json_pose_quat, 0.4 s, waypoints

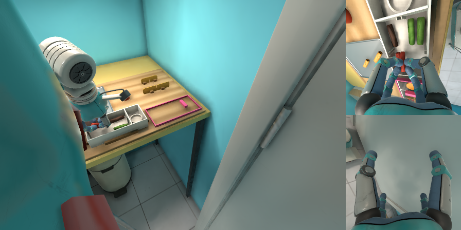R 189 -364 689, 73 16 -66, 38 -91 20, 126, tips 0 -73 123, 72 0 123, 0 72 123, -72 0 123. L 151 447 911, 3 28 -96, 43 -87 -24, 14, tips 0 11 120, 9 0 120, 0 -16 122, -14 0 122. Base. Head 52 43. Camera 127 65 1237, 45 57 -68, 78 -62 0
{"right": {"position": [0.189, -0.364, 0.689], "rotation": [0.010, 0.886, 0.217, 0.409], "gripper": 0.126, "thumb": [0.000, -0.073, 0.123], "index": [0.072, 0.000, 0.123], "middle": [0.000, 0.072, 0.123], "ring": [-0.072, 0.000, 0.123]}, "left": {"position": [0.151, 0.447, 0.911], "rotation": [0.136, -0.965, -0.219, -0.045], "gripper": 0.014, "thumb": [0.000, 0.011, 0.120], "index": [0.009, 0.000, 0.120], "middle": [0.000, -0.016, 0.122], "ring": [-0.014, 0.000, 0.122]}, "base": [0.000, 0.000, 0.000], "head": [0.899, 0.752]}

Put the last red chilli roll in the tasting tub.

{"left": {"position": [0.151, 0.447, 0.905], "rotation": [0.135, -0.965, -0.219, -0.045], "gripper": 0.000, "thumb": [0.000, 0.013, 0.121], "index": [0.011, 0.000, 0.120], "middle": [0.000, -0.010, 0.120], "ring": [-0.011, 0.000, 0.120]}, "head": [0.897, 0.750]}
